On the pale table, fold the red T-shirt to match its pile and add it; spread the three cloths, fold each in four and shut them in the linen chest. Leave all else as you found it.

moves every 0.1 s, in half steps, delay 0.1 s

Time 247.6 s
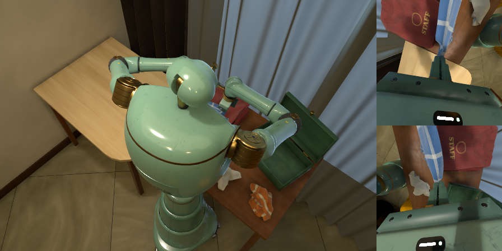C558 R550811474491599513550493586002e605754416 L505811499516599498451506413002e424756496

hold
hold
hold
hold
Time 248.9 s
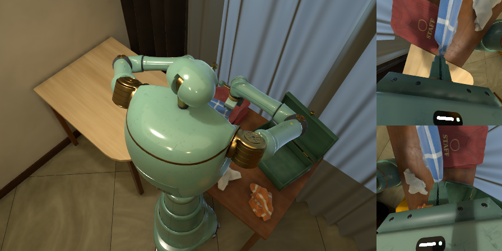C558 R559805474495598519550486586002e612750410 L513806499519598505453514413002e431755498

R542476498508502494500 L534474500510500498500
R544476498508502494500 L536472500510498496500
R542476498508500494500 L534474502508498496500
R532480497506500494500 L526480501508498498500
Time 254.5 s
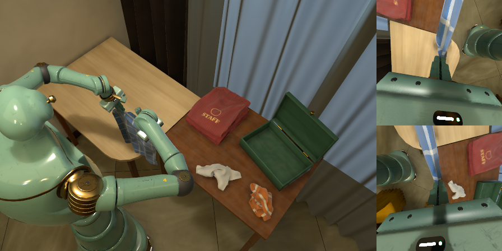C558 R462798432506596527566476571002e490746355 L421798467526596509438524425002e337753487

B499548500
B499551500
B500553500
B500554500
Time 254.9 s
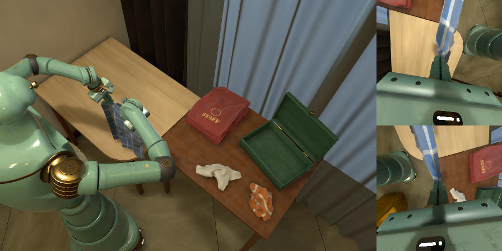C558 R445798446506596527566476571002e474746369 L405798481526596509438524425002e321753502

B499555500
B499556499
B499555499
B499556500
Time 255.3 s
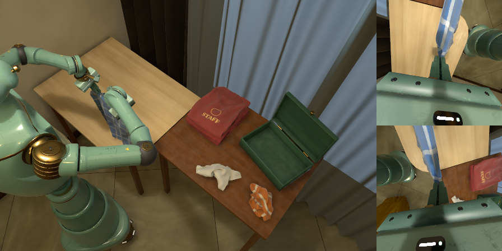C558 R427798462506596527567476571002e456746385 L387798497526596509438524425002e303753518

B500555500
B500553499
B499551499
B499549500
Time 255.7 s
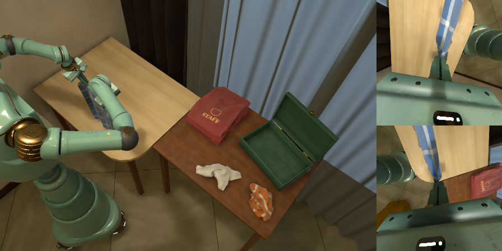C558 R412798475506596527567476571002e442746396 L372798511526596509438524425002e290753529

B499547500
B500544500
B500540500
B499535500
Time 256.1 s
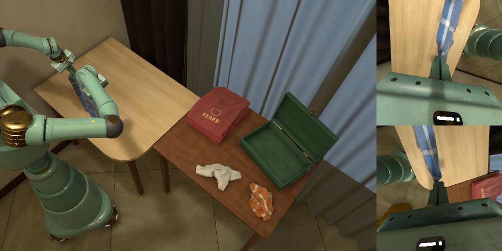C558 R396798488506596527567476571002e427746410 L356798524526596509438524425002e274753543

B499532500
B500528499
B500522499
B500518500
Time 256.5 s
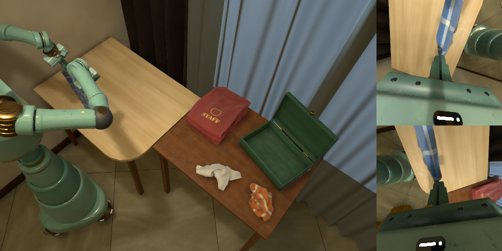C558 R385798498506596527567476570002e415746420 L345798534526596509438524425002e262753554

B500513500
B500507500
hold
hold
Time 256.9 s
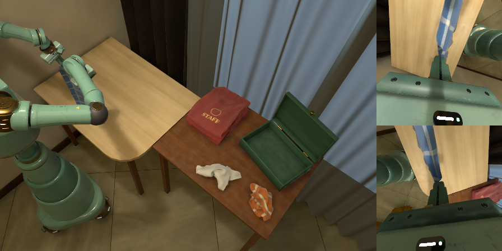C558 R382798502506596527567476571002e412746423 L341798537526596509438524425002e260753556

hold
hold
hold
R498498500 L498500500500500500500
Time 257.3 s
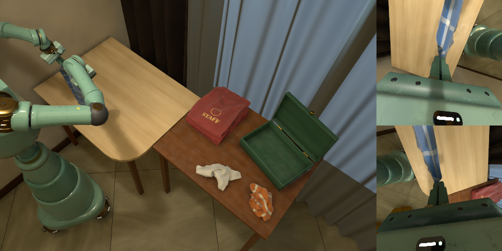C558 R382798502506596527567476571002e412746423 L342798537526596509438524425002e259753556

R500500498500500500500
hold
hold
hold
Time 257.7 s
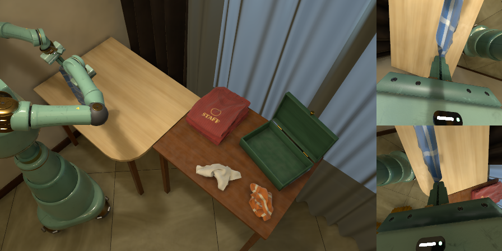C558 R382798501506596527567476571002e412746422 L342798537526596509438524425002e260754556

hold
L498498500
hold
hold
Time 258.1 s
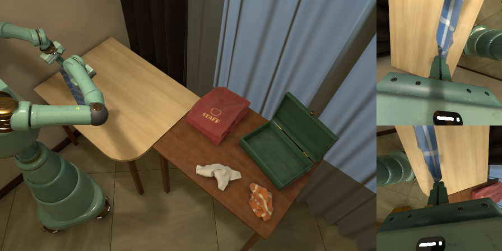C558 R382798502506596527567476571002e412746422 L342798537526596509438524425002e260754556

hold
hold
hold
hold
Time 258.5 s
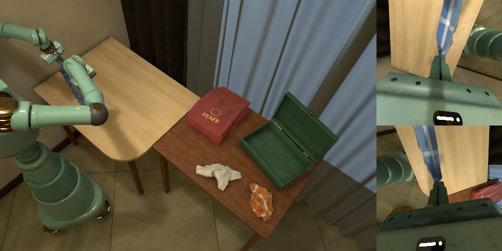C558 R382798502506596527567476571002e412746422 L342798537526596509438524425002e260753556

hold
hold
hold
hold
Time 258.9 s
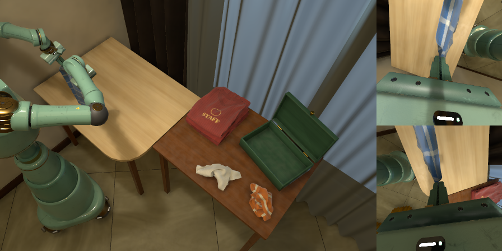C558 R382798502506596527567476571002e412746422 L342798537526596509438524425002e260753556

hold
hold
hold
hold
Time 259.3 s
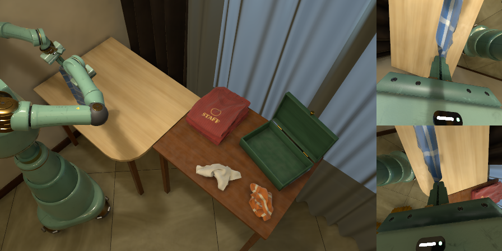C558 R382798502506596527567476571002e412746422 L342798537526596509438524425002e260753556

hold
hold
hold
hold
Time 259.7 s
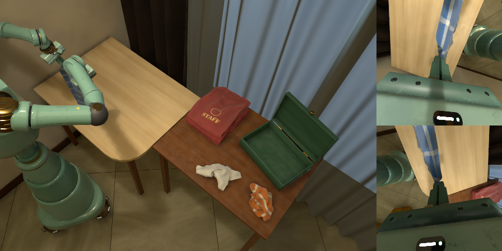C558 R382798502506596527567476571002e412746422 L342798537526596509438524425002e260753556

B494500500
B480500501
B465501501
B454501501
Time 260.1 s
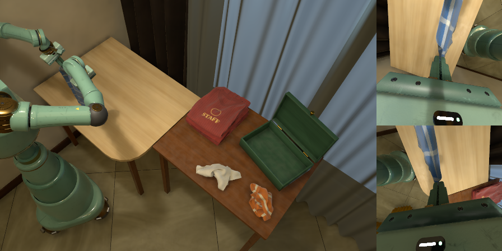C558 R380798500505596527567477571002e410746420 L340798535526596508438523425002e257753553

B447501501
B444500502
B448500502
B458501501
